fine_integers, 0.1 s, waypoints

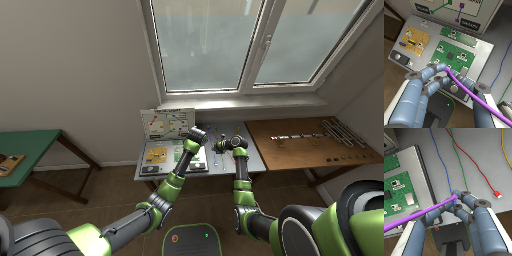R 582 -221 884, 31 2 -95, -21 -97 -8, 0, tips 0 2 139, 12 16 150, -12 -2 141. L 591 -45 976, 34 34 -87, 37 -91 -21, 0, tips 0 7 143, 12 -11 147, -12 3 142. Base. Camera 113 -7 1668, 67 -5 -74, -7 -100 0
58156,-22092,88401,-30353,3400,-4753,0,0,221,13926,1152,1642,15004,-1151,-249,14140,59115,-4550,97588,-27483,-4620,-5888,0,0,673,14310,1152,-1117,14667,-1151,296,14167,0,0,0

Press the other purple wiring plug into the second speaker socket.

59287,-22228,87891,-30363,2947,-4741,0,0,1953,12828,1152,-1756,13248,-1151,-1390,13411,59316,-6099,101385,-27425,-4556,-5824,73,0,-1777,12859,1152,1627,13128,-1152,1433,13449,-9,58,2
